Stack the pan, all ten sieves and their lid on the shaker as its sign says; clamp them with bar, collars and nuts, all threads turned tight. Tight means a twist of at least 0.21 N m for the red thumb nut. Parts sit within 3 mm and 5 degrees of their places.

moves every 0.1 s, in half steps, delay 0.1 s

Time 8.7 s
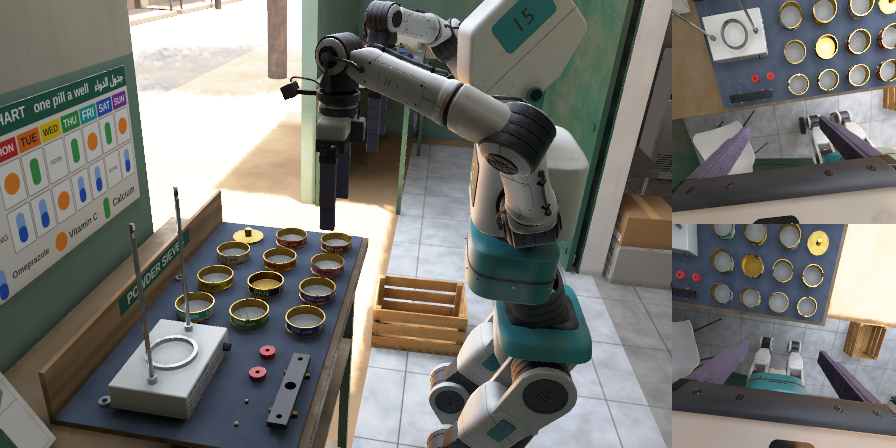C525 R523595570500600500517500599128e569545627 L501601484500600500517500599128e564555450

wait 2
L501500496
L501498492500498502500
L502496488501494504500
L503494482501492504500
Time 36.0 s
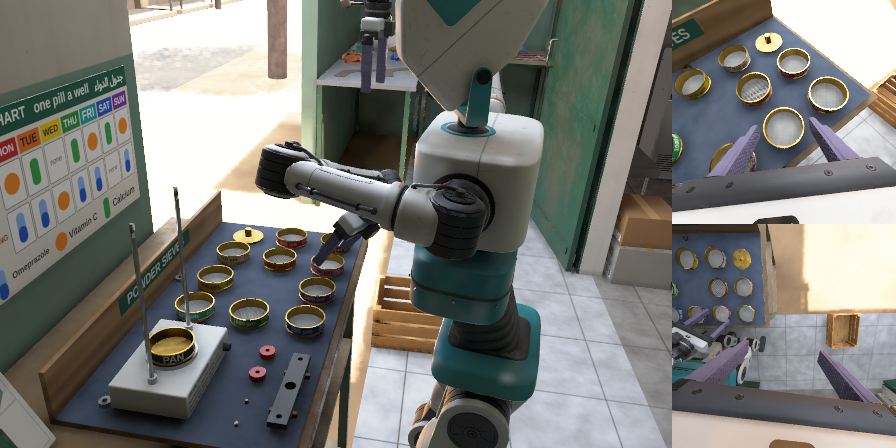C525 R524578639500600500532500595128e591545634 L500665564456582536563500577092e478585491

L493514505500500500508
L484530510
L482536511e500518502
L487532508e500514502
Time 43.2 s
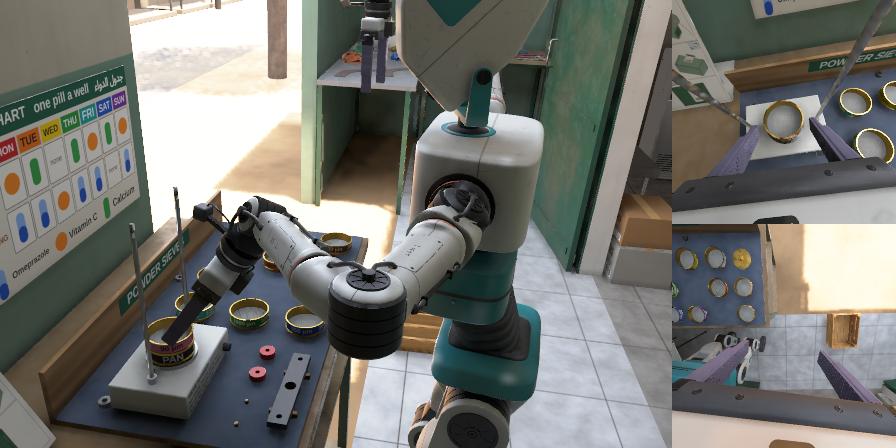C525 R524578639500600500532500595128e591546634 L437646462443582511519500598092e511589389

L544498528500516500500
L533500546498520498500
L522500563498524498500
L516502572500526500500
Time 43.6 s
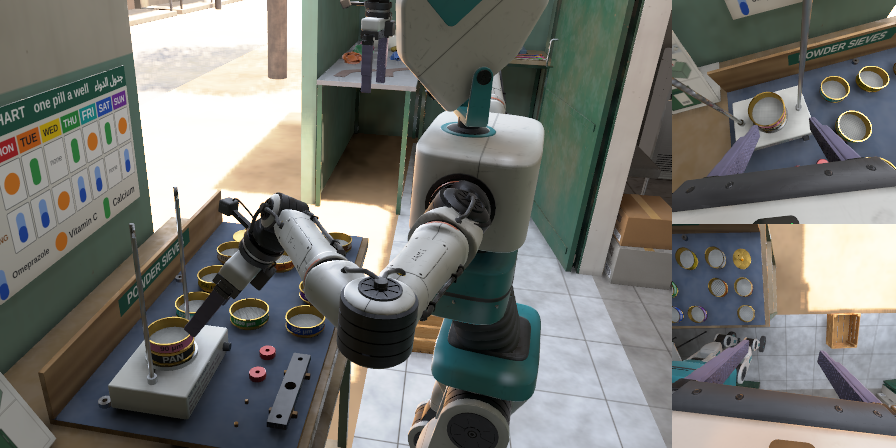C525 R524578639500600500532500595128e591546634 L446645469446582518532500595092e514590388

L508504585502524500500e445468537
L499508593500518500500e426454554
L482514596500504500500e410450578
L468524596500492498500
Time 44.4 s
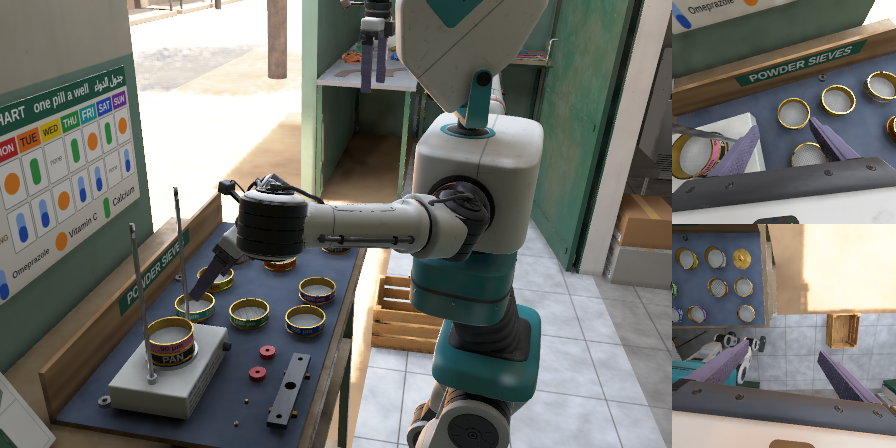C525 R524578639500600500532500595128e591546634 L438652505446582518532500595092e481577421

L463556540500480500500
L477554518500490500500
L489534502
hold
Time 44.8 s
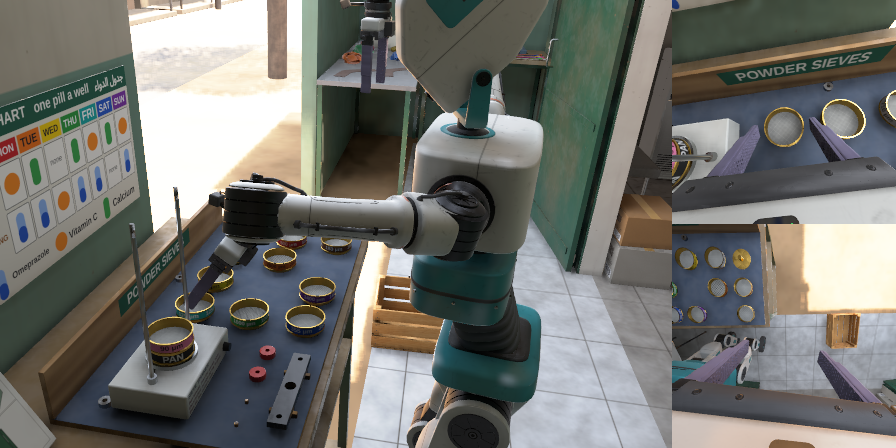C525 R524578639500600500532500595128e591546634 L430665515444582509516501599092e473581439

hold
L500500500
L498504500500500500507
L490516500
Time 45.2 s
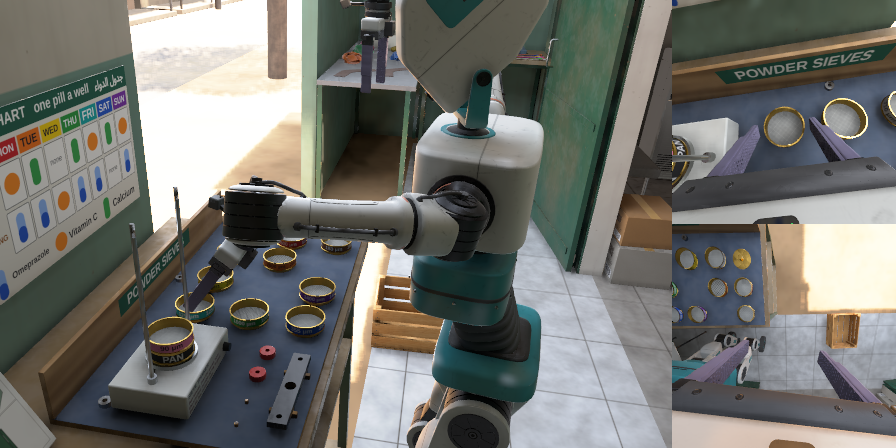C525 R524578639500600500532500595128e590546634 L430665515444582509517500599092e473582439

L483530503
L479536503
L482530501
L490518500
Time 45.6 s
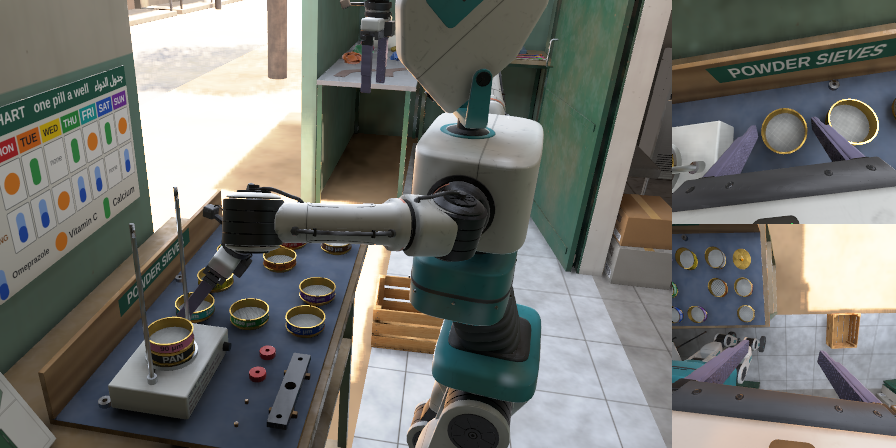C525 R524578639500600500532500595128e590546634 L426672515444582509516500599099e472585440

hold
hold
hold
L498498500500500500460
L498500500500500500460
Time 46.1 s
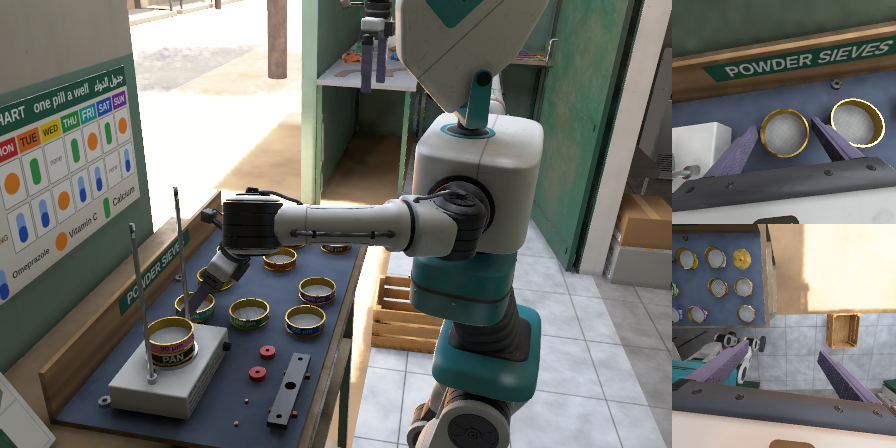C525 R524578639500600500532500595128e590546634 L425673515444582509517500599099e472587441

L500500500500500500460
hold
L500500500500500500460
L500500500500500500490
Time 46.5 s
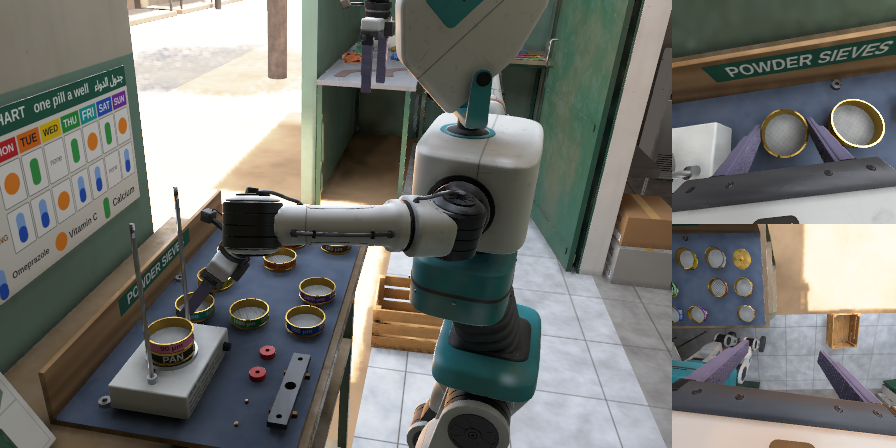C525 R524578639500600500532500595128e590546634 L425673515444582509517500599082e472587441

L500486500500500500490
L500460500500500500490e503476492
L505434495502504500500e510462479
L517420483500508500500e517456458
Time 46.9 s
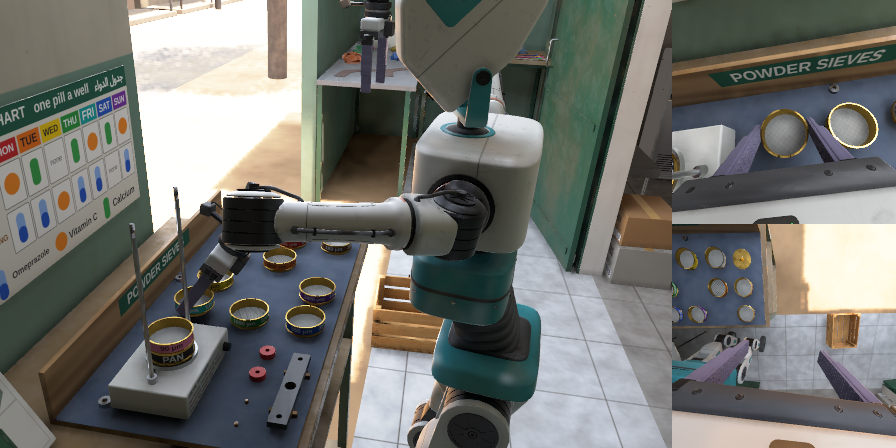C525 R524578639500600500532500595128e591546634 L425669515444582509517500599082e472585440

L534426465500516500500e529460434
L549440449500524500500
L557456437500528500500
L560462431500528500500
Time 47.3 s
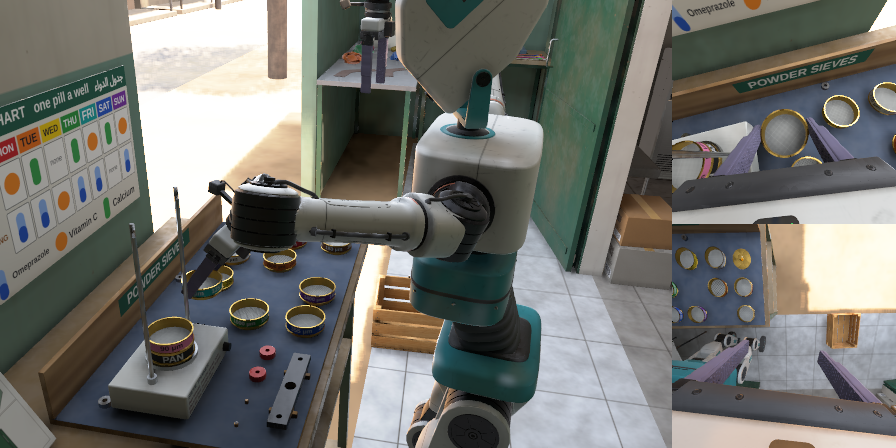C525 R524578639500600500532500595128e590546634 L434653507445582518531500595082e479577426

L559468427498524500500
L552470422498520500500
L539476415
L525482411500496498500
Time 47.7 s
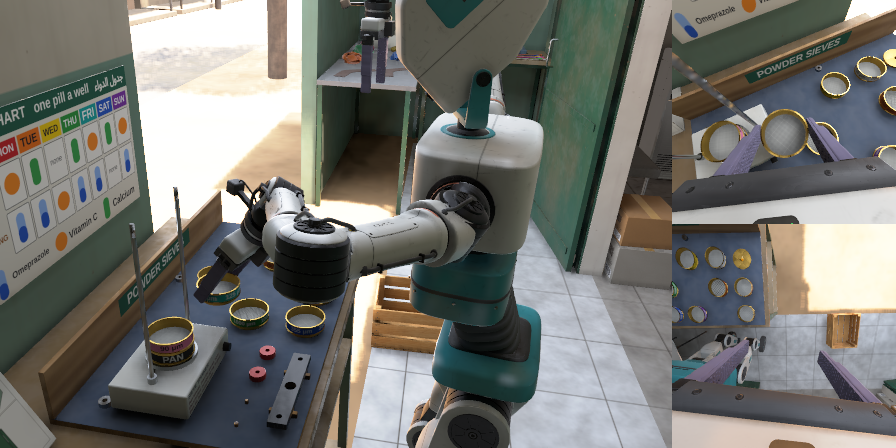C525 R524578639500600500532500595128e590546634 L445645490449582527546500589082e495580402

L509488412500486498500
L496494418498478500500
L486500429498476500500
L476500439498476500500
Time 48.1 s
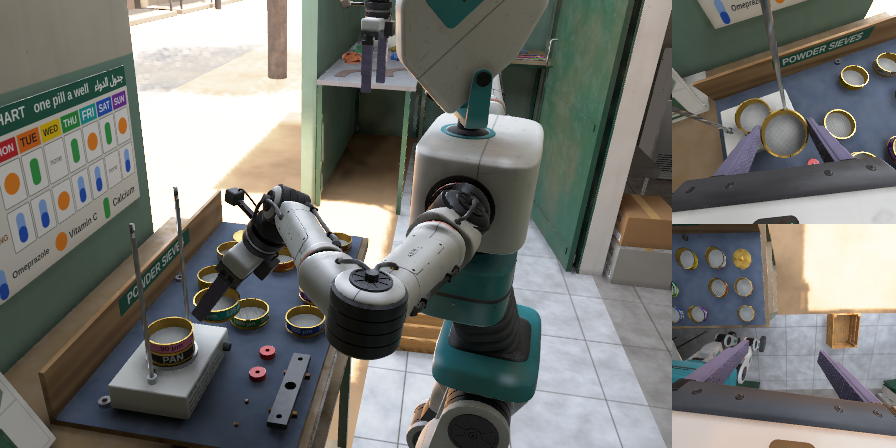C525 R524578639500600500532500595128e590546634 L447643472446582521536500593082e511588389

L466502450500478500500
L458502462500482500500
L451502480500486500500
L446502493500490500500e468476521
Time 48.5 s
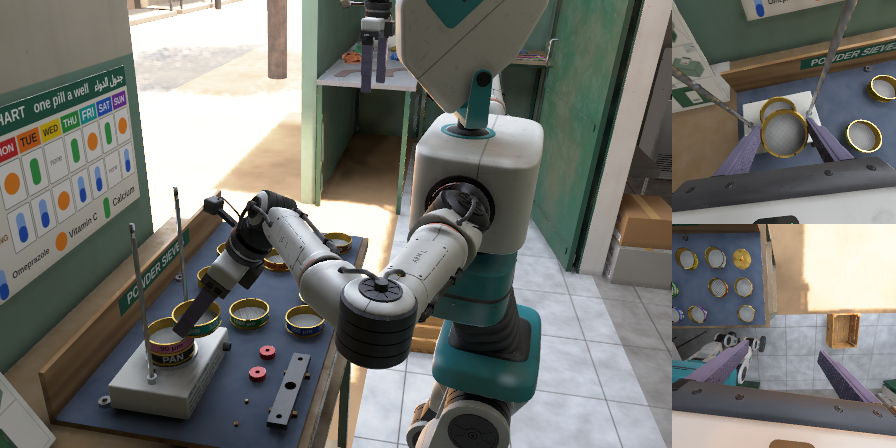C525 R524578639500600500532500595128e590546634 L439644462444582513522500598082e514590388

L449502502500492502500e466472523
L455500505500494502500
L469500505
L485500504
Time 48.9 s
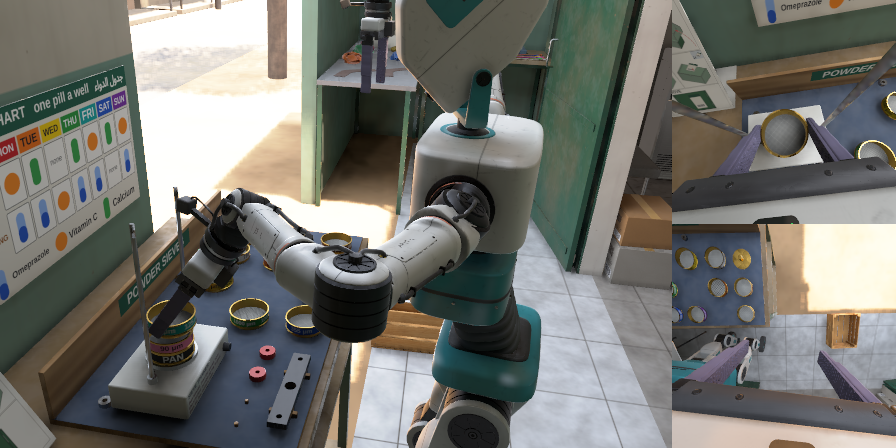C525 R524578639500600500532500595128e591546634 L428644463444582510517500599082e507585392

hold
hold
L502508498
L502518498
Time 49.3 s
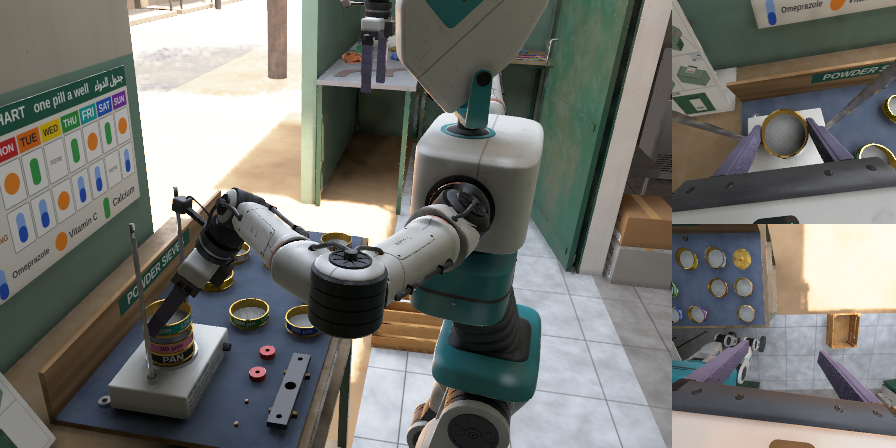C525 R524578639500600500532500595128e591546634 L427644463443582510517500599082e506585393

L502522500
L502518500
L502510500
hold
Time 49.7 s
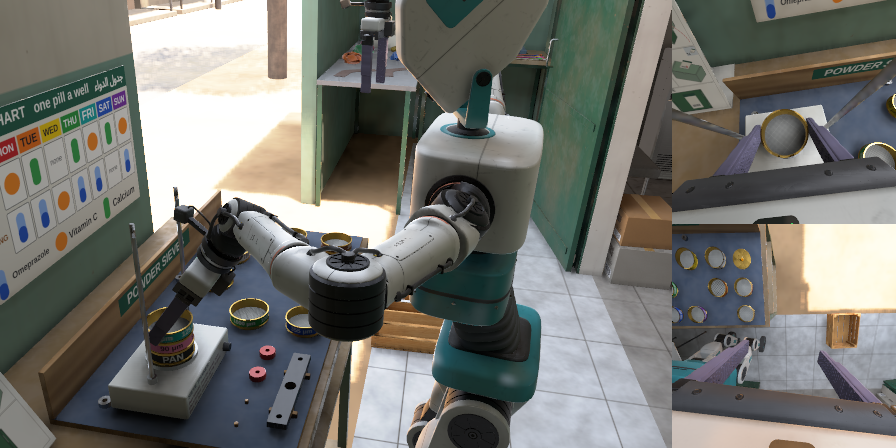C525 R524578639500600500532500595128e590546634 L428648463443582510517500599082e506585393

hold
L498502502
L496500501
hold
hold
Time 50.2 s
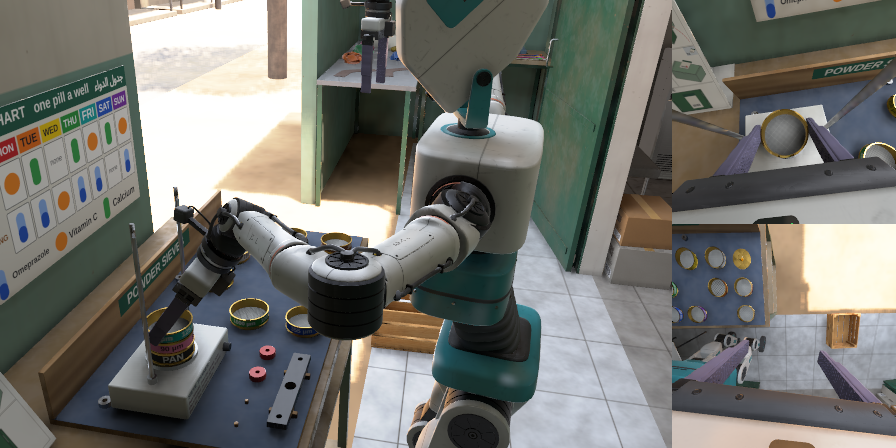C525 R524578639500600500532500595128e590546634 L428648463443582509517500599082e505585393

hold
L500502500500500500510
hold
hold
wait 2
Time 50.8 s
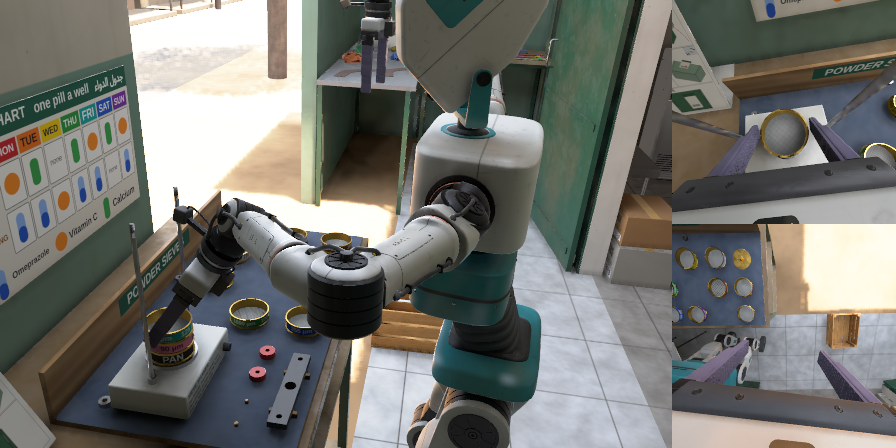C525 R524578639500600500532500595128e590546634 L427649463444582509517500599092e505585393

hold
L506488499
L519470497
L533462495
L544466491500502500500
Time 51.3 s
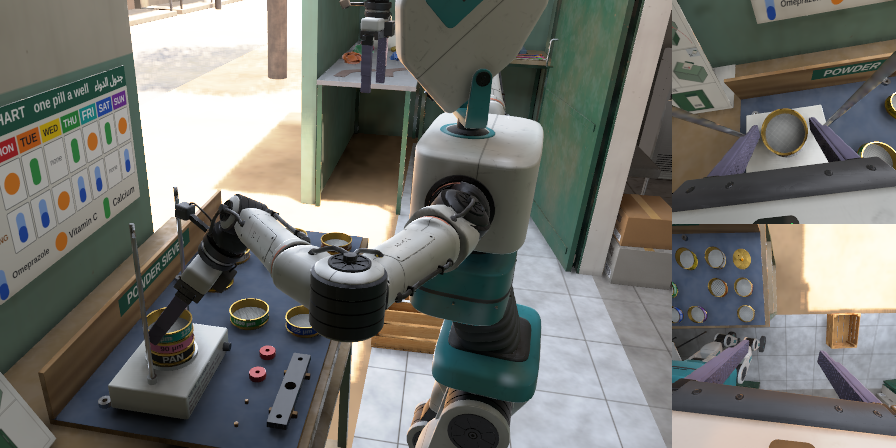C525 R524578639500600500532500595128e590546634 L428647463443582510517500599092e507586392

L550476494500506500500
L553488499500508500500
L551496513500512500500
L541500533500518498500
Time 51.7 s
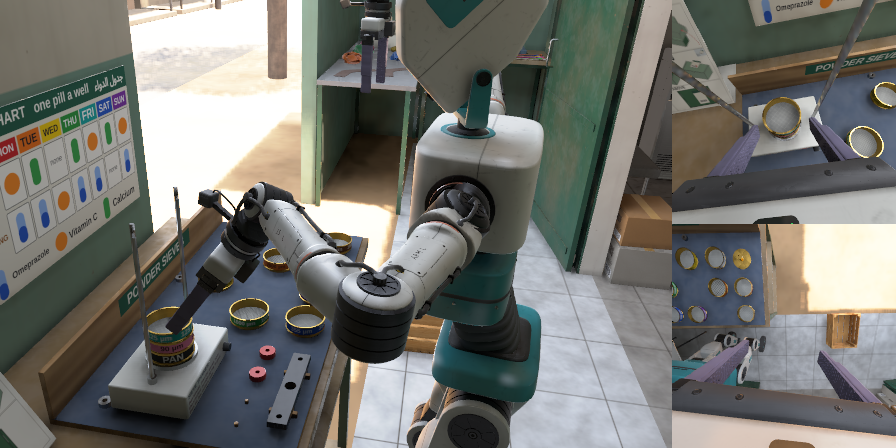C525 R524578639500600500532500595128e590546634 L438640462443582511520500598092e514589388

L528502551498522498500
L520504564500526500500
L520504576500528500500
L522504587500530500500e452462532
